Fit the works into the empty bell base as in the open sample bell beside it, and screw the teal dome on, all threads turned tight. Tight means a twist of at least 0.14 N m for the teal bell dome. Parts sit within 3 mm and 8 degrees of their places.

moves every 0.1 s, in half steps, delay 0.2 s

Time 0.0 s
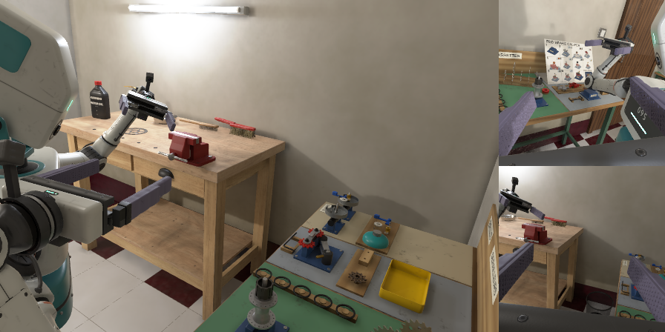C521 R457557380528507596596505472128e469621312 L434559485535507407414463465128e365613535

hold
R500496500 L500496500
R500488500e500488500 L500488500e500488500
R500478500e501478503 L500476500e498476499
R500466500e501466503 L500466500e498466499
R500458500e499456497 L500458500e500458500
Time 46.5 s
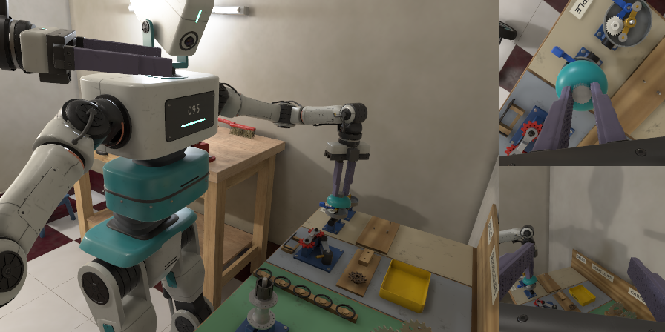C521 R471511385594507535534505406128e423575335 L583617499501600500597499522025e538565557

hold
L501502503
L501506503500498500500
L499508502
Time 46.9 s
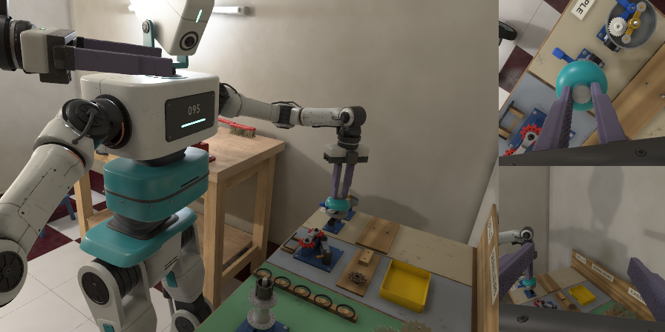C521 R471511385594507535534505406128e423575335 L582618499500600500597500523025e538566557

L500510500
L500512500
L500512500
hold
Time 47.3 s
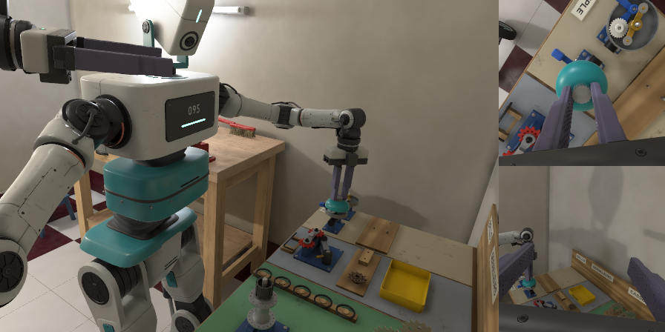C521 R471511385594507535534505406128e423575335 L582620499500600500597500523025e537566558

hold
hold
L500502500500546500500
L500502500500592500500
L500502500500606500500
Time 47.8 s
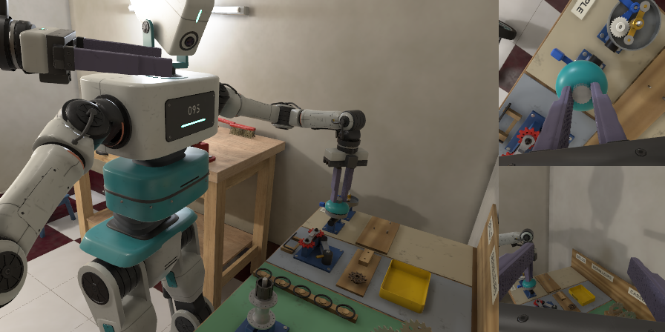C521 R471511385594507535534505406128e423575335 L582621499500600500597500523025e537567558

L499502502502608501500
L499502502502608501500
L500502500500608500500
L500502500500608500500
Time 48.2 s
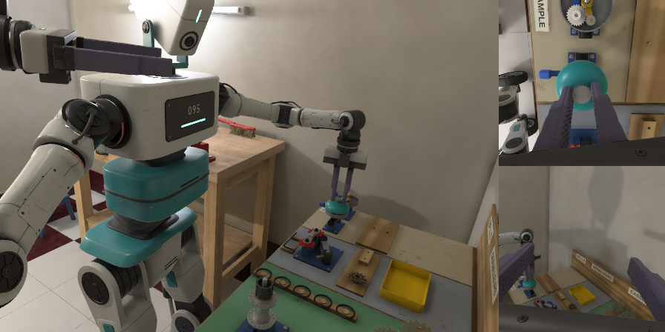C521 R471511385594507535534505406128e423575335 L582621499500600500587500452025e537565558

L500502500502608501500
L500502500502608501500
L500502500500608500500
L500500500500608500500
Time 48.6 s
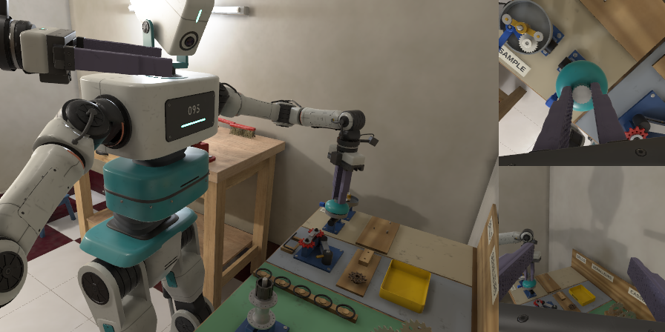C521 R471511385594507535534505406128e423575335 L582621499501600500525500403025e538564558

L500500500502608501500
L500500500502608501500
L500500500502608501500
L500500500500610500500
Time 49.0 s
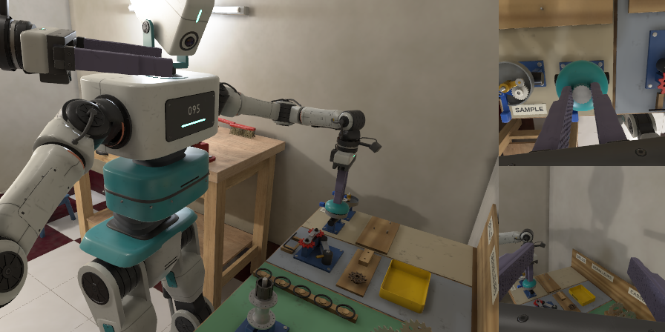C521 R471511385594507535534505406128e423575335 L582621499501600500447500415025e538563559

L500500500500610500500
L500500500500608500500
L500500500502608501500
L500500500502608501500
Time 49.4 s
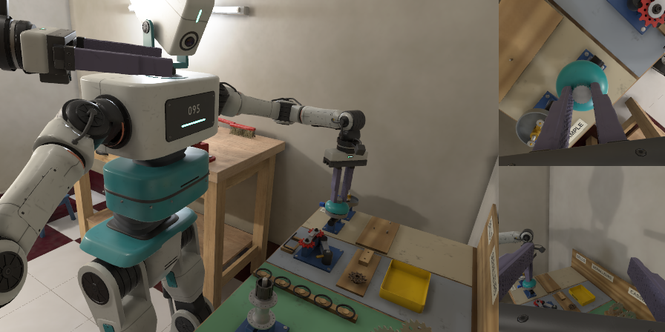C521 R471511385594507535534505406128e423575335 L582621499500600500402501481025e538562559

L500500500500608500500
L500500500499608502500
L500500500501608503500
L500500500502608501500
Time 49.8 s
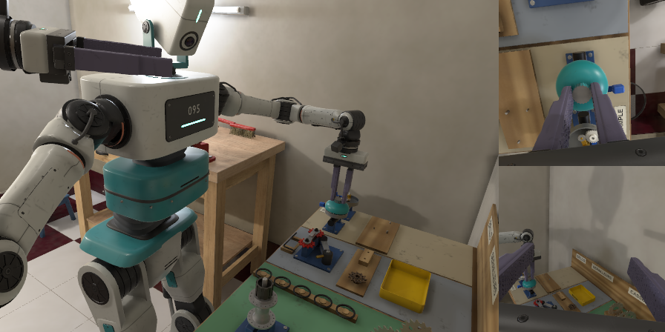C521 R471511385594507535534505406128e423575335 L582621499501600500419500559025e538562559

L500500500502608501500
L500500500502608501500
L500500500502608501500e501486503
L500500500502608501500
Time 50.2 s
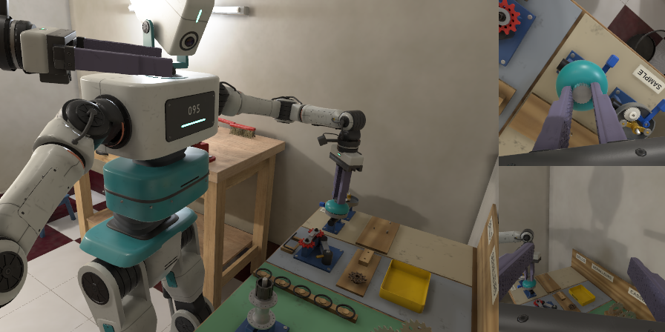C521 R471511385594507535534505406128e423575335 L582621499500600500487500599025e538561559

L499500502500602500510
L499500502500564500507
hold
hold
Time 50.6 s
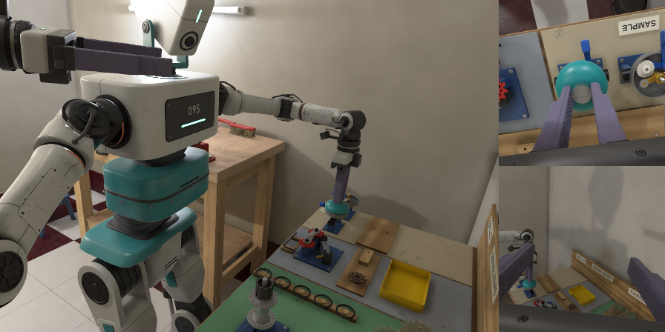C521 R471511385594507535534505406128e423575335 L582621499500600500562500579025e538559559

L500500500500500500500
hold
hold
hold
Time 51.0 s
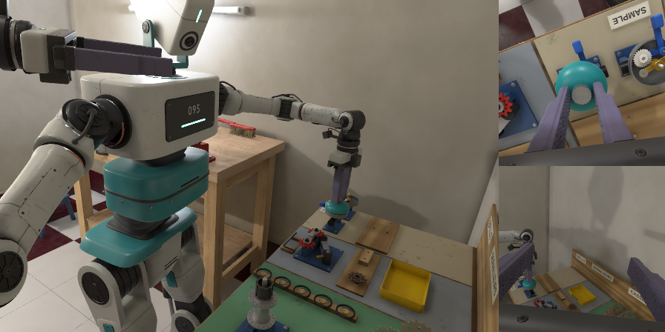C521 R471511385594507535534505406128e423575335 L582621499500600500569500572032e538559559

hold
L500500500500454500500
L500500500500408500500
L500500500500392500500
L501500498500390500500
L500500500500390500500
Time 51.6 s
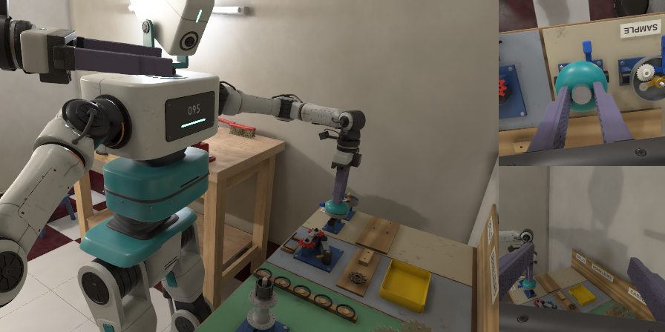C521 R471511385594507535534505406128e423575335 L582621499500600500542500591032e538559559

L500500500500390500500
L500500500500390500500
L500500500500390500500
L500500500500390500500
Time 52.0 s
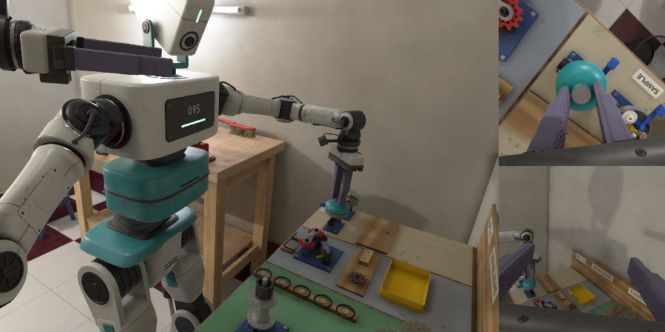C521 R471511385594507535534505406128e423575335 L582621499500600500461499592032e538560559

L500500500501390498500
L500500500501390498500
L500500500498390499500
L500500500498390499500
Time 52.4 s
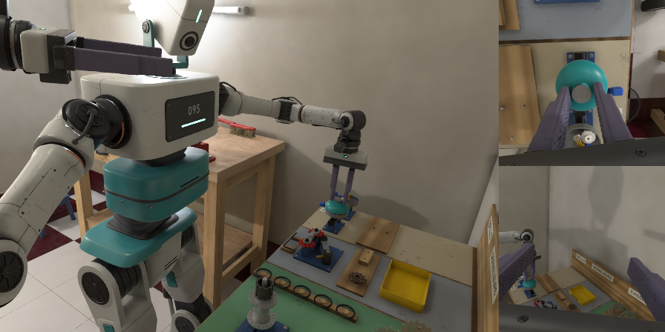C521 R471511385594507535534505406128e423575335 L582621499500600501406500533032e538562559

L500500500500390500500
L500500500500390500500
L502500501500390500500
L500500500500390500500
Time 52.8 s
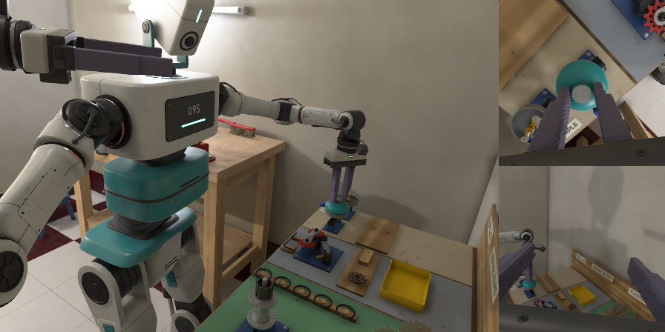C521 R471511385594507535534505406128e423575335 L582621499500600500412500453032e538563559

L498500499500390500500
L500500500501390498500e500500500
L500500500501390498500
L500500500500390500500
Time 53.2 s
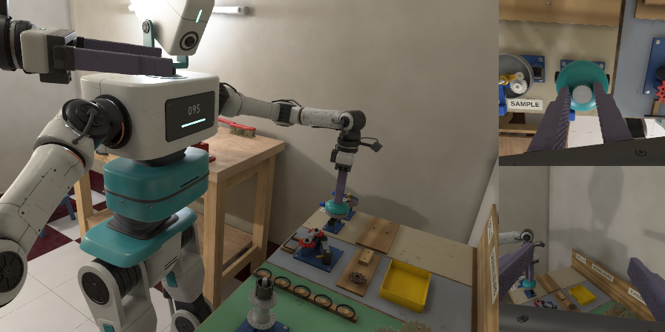C521 R471511385594507535534505406128e423575335 L582621499500600500475500403032e538564558

L500500500500390500500
L500500500500390500500
L500500500500390500500
L500500500500390500500
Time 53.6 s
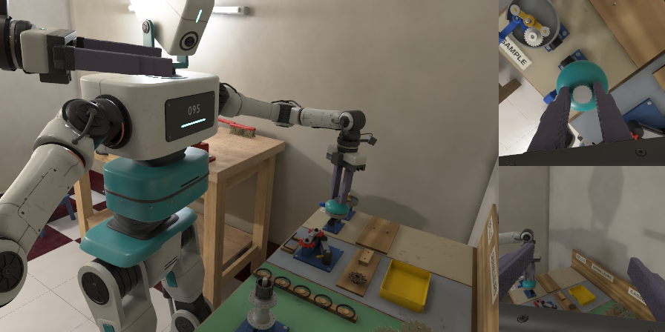C521 R471511385594507535534505406128e423575335 L582621499500600501555500416032e538565558

L500500500500390500500
L500500500500390500500
L500500500500398500468
L500500500500434500500
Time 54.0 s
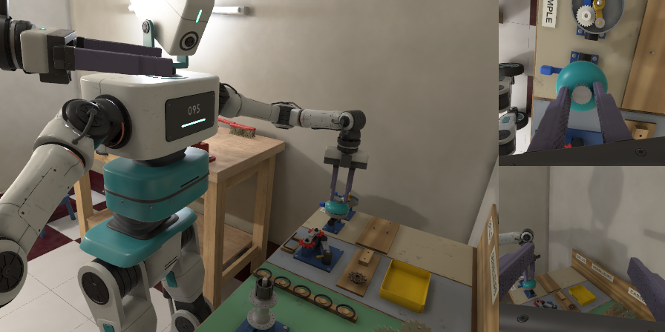C521 R471511385594507535534505406128e423575335 L582621499500600500599500484032e537566558

L500500500500474500500
hold
hold
hold
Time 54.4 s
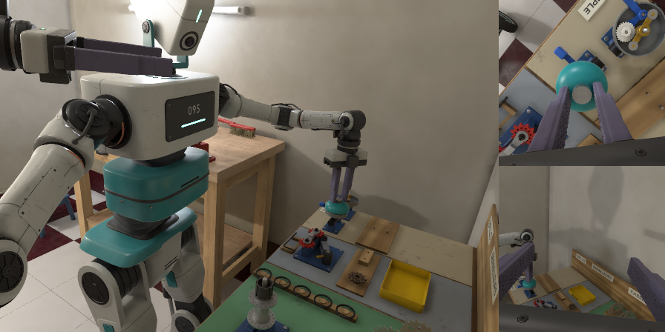C521 R471511385594507535534505406128e423575335 L582621499500600500594500534025e537567557

hold
L500500500500546500500
L500500500500592500500
L500500500500608500500
L500500500500610500500
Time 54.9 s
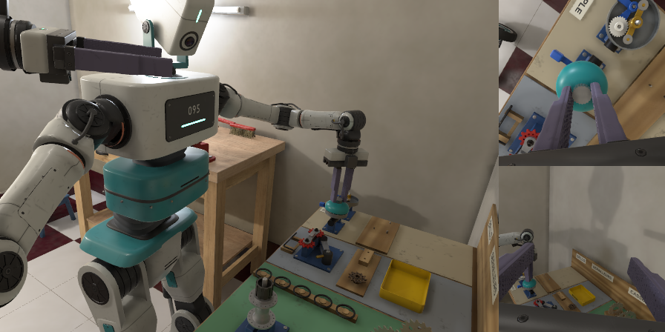C521 R471511385594507535534505406128e423575335 L582621499500600500599500511025e537567557

L500500500500610500500
L500500500500610500500
L500500500500610500500e500488504
L498500499500610500500
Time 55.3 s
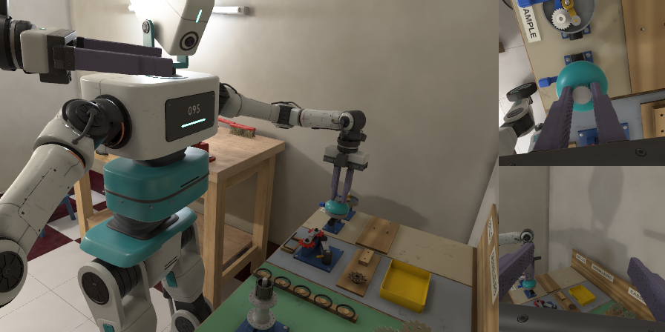C521 R471511385594507535534505406128e423575335 L583621499500600500575500434025e537566558

L498500499500610500500
L498500499500610500500
L499500502502610501500
L499500502502610501500
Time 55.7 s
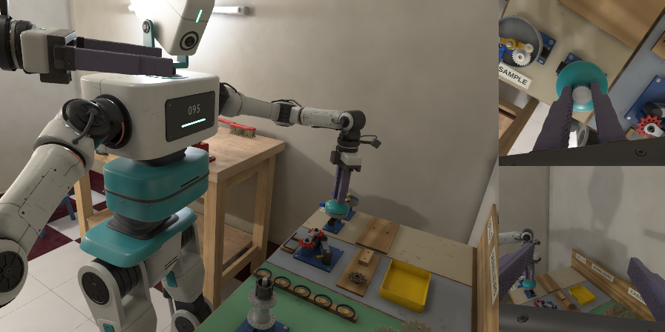C521 R471511385594507535534505406128e423575335 L583621499500600500503500400025e538564558

L499500502502610501500
L499500502502610501500
L499500502500610500500
L499500502500610500500
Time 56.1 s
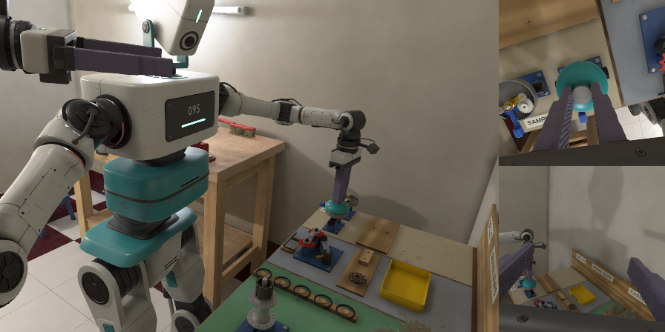C521 R471511385594507535534505406128e423575335 L583621499500600500428500431025e538563558

L499500502502610501500
L499500502502610501500
L499500502502610501500
L499500502502610501500
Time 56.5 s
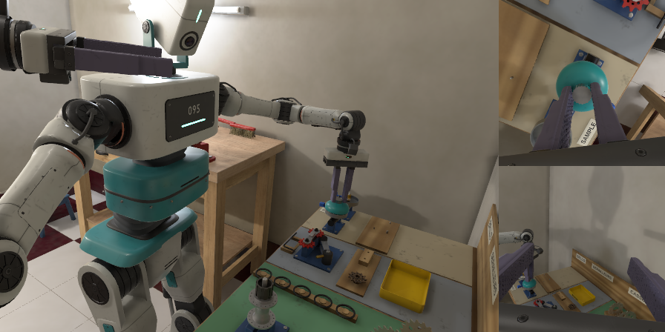C521 R471511385594507535534505406128e423575335 L582621499500600500400500506025e538562559

L501500503500610500500
L501500503500610500500
L501500503502610501500
L502500501502610501500
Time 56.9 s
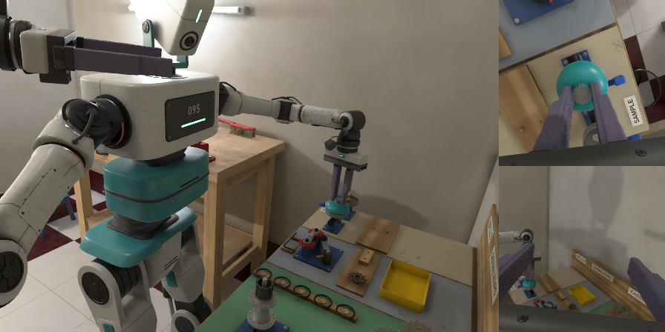C521 R471511385594507535534505406128e423575335 L582621499500600500437500578025e538561559

L502500501500610500500
L502500501501610498500
L502500501501610498500
L502500501500604500510e502490501
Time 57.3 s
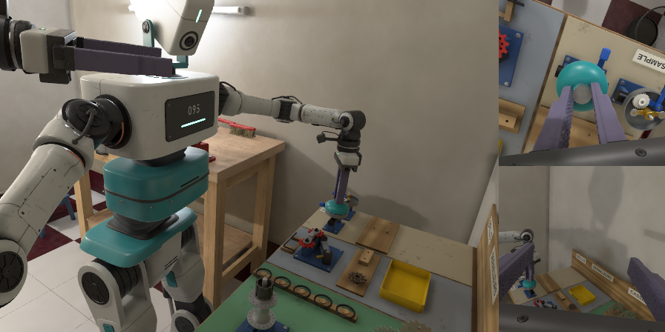C521 R471511385594507535534505406128e423575335 L582621499500600500515500599025e538561559

L502500501500564500507
L500500500501522498500
hold
L500500500500500500500
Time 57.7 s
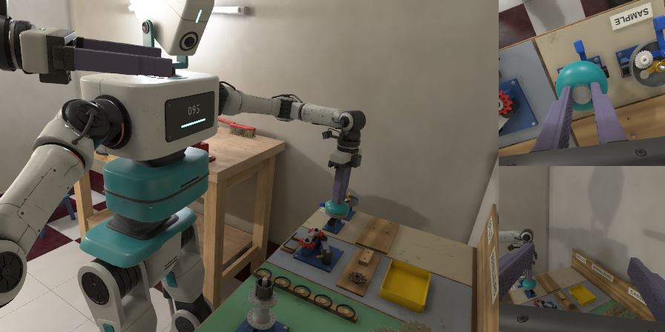C521 R471511385594507535534505406128e423575335 L582621499500600500568500573025e538559559

hold
hold
hold
L500500500500454500500
L500500500500408500500
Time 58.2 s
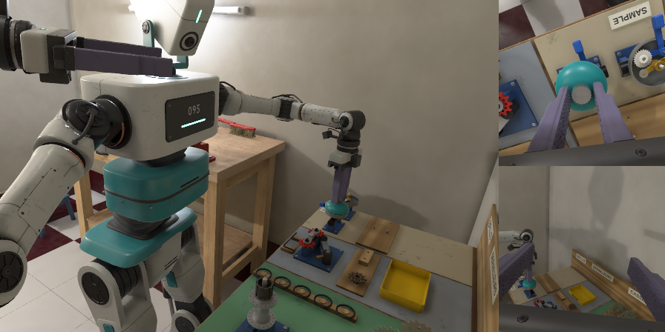C521 R471511385594507535534505406128e423575335 L582621499500600500568500573032e538559559

L500500500500392500500
L500500500500390500500
L500500500500390500500
L500500500500390500500
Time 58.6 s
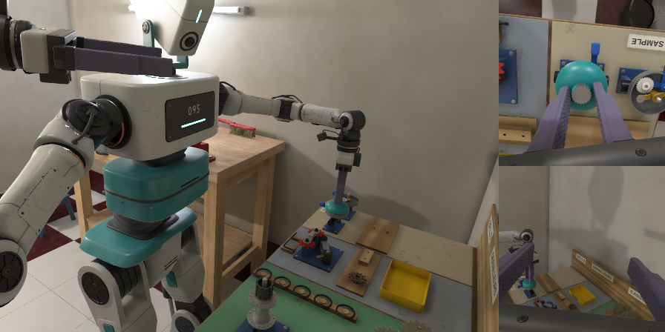C521 R471511385594507535534505406128e423575335 L582621499500600500521500598032e538560559

L501500498500390500500
L501500498500390500500
L500500500500390500500
L499500502500392500500
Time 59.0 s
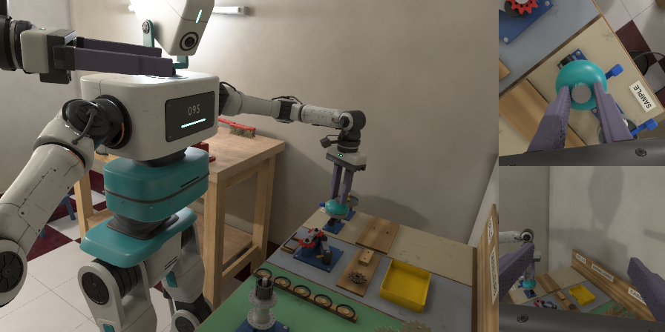C521 R471511385594507535534505406128e423575335 L582621499500600501442500582032e538561559

L500500500500392500500
L500500500501390498500
L500500500501390498500
L500502500498390499500e499498502
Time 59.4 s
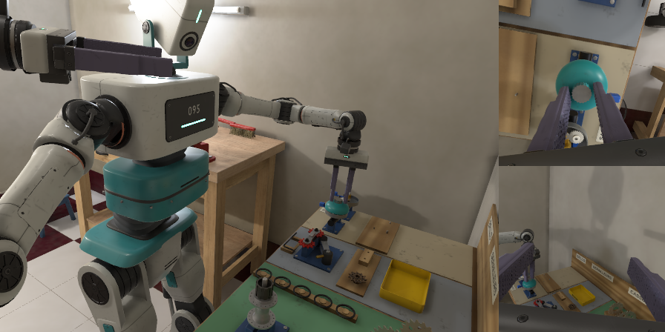C521 R471511385594507535534505406128e423575335 L582621499500600500401499513032e538562558

L500500500498390499500
L500500500500390500500
L500500500500390500500
L500500500501390498500
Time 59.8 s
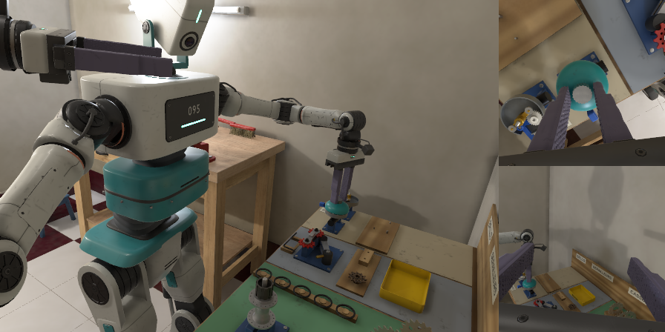C521 R471511385594507535534505406128e423575335 L583621499500600500423500436032e538562559

L500500500501390498500
L500500500500390500500
L500500500500390500500
L500500500500390500500
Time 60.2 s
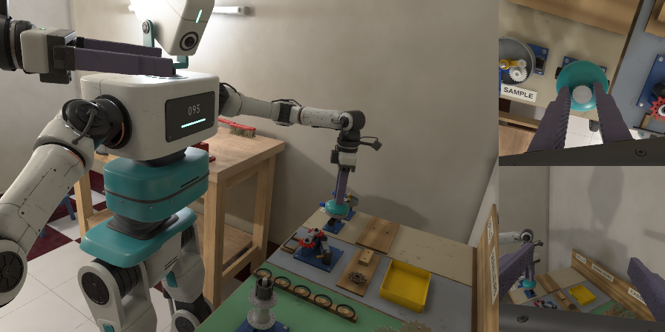C521 R471511385594507535534505406128e423575335 L582621499501600500496500400032e538564558

L500500500500392500500
L500500500500392500500
L500500500500390500500
L500500500500390500500
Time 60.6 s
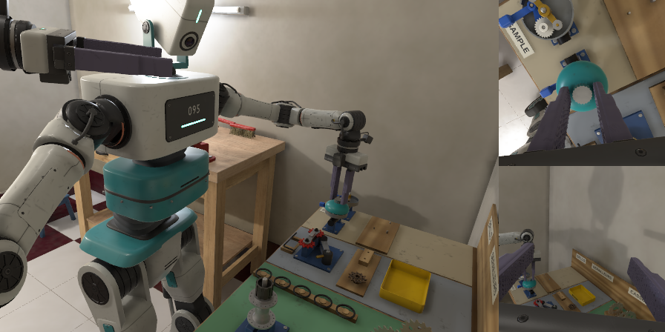C521 R471511385594507535534505406128e423575335 L582621499500600500570500429032e538565558

L500500500500390500500
L498500499500398500468e500500500
L500500500500434500500
L500500500500472500500
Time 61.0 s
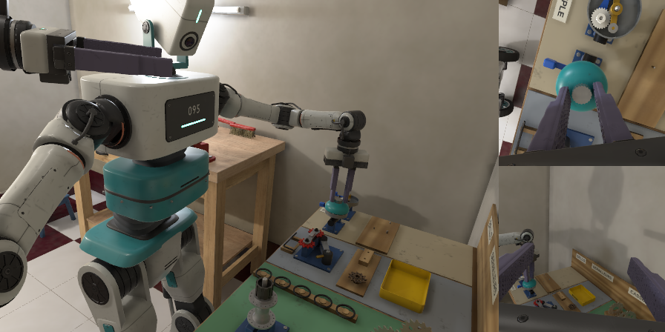C521 R471511385594507535534505406128e423575335 L582621499500600500600500504032e537567557

L500500500
hold
hold
hold
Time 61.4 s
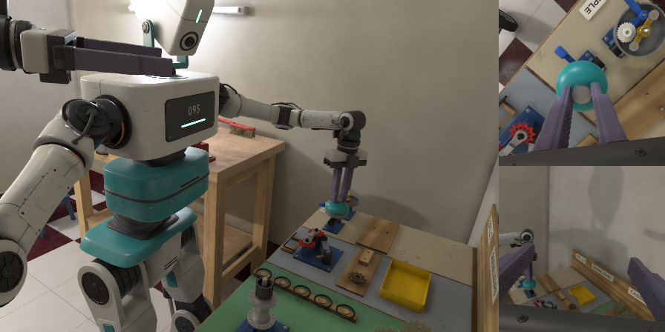C521 R471511385594507535534505406128e423575335 L582621499500600500594500534025e537567557

hold
L500500500500546500500
L500500500500592500500
L500500500500610500500
L500500500500610500500
L500500500500610500500
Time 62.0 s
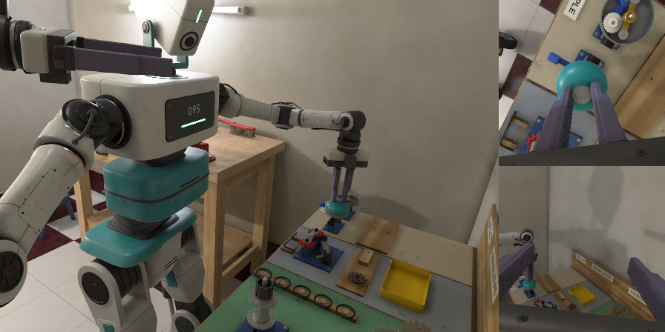C521 R471511385594507535534505406128e423575335 L582621499500600500600500501025e537566558

L500500500500610500500
L500500500500610500500
L500500500500610500500
L500500500500612500500
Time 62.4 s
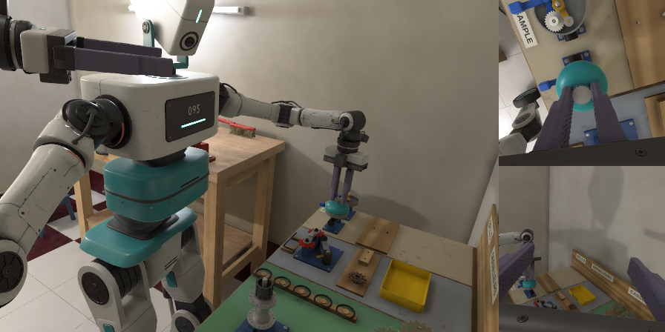C521 R471511385594507535534505406128e423575335 L582621499500600500568500427025e538565558

L500500500500612500500
L500500500500610500500
L499500502502610501500
L499500502502610501500
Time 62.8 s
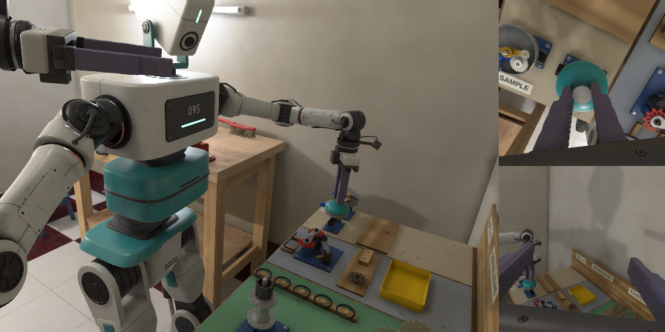C521 R471511385594507535534505406128e423575335 L583621499500600500491500400025e538564558

L499500502500610500500
L499500502500610500500
L499500502502610501500
L499500502502610501500
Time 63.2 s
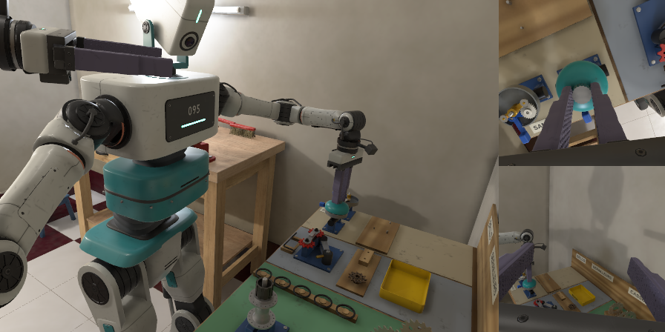C521 R471511385594507535534505406128e423575335 L582621499500600500421500439025e538563559

L499500502502610501500
L499500502500610500500
L499500502500610500500
L499500502500610500500
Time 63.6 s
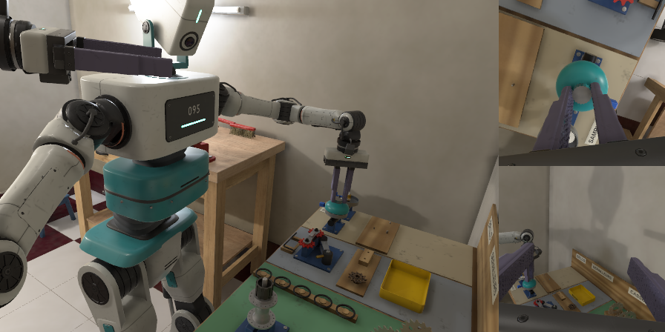C521 R471511385594507535534505406128e423575335 L582621499500600500402500517025e538562559

L499500502502610501500e502488501
L500500500502610501500
L500500500500612500500
L502500501500612500500
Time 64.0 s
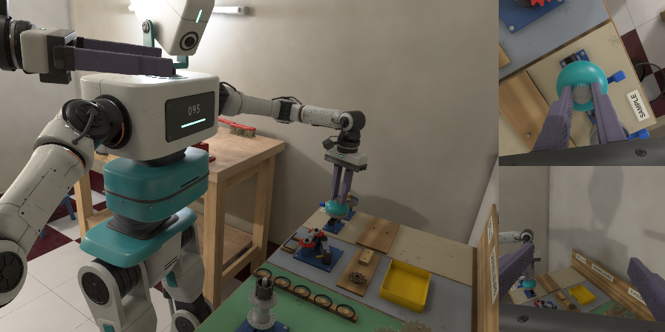C521 R471511385594507535534505406128e423575335 L582622499500600500446500584025e538561559

L502500501502610501500
L500500500500610500500
L500500500500602500510
L500500500500564500507
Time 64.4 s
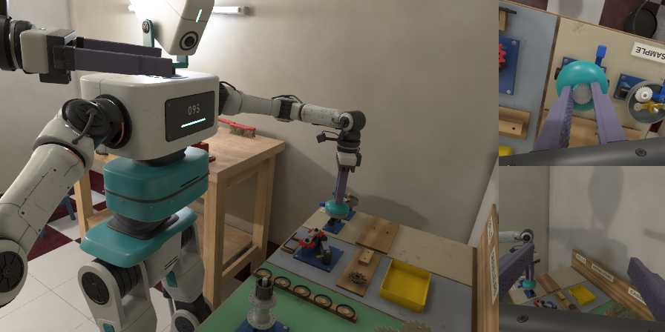C521 R471511385594507535534505406128e423575335 L582622499500600500527500596025e538560559

L500500500500524500500
hold
hold
hold
